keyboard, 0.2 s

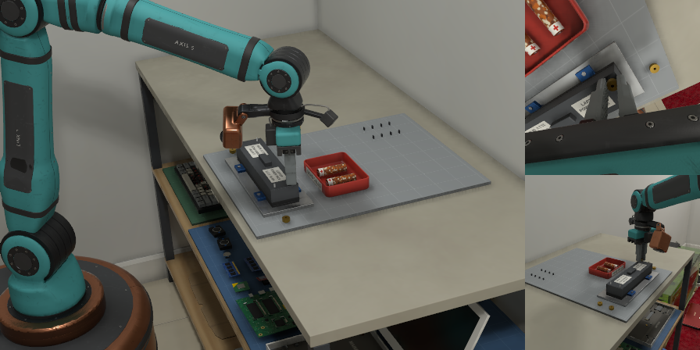R 1 824 1572, 0 100 0, -2 0 -100, 14. Camera 898, -3 46 89, 100 7 0

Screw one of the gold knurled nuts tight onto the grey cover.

> r1 q17 z15
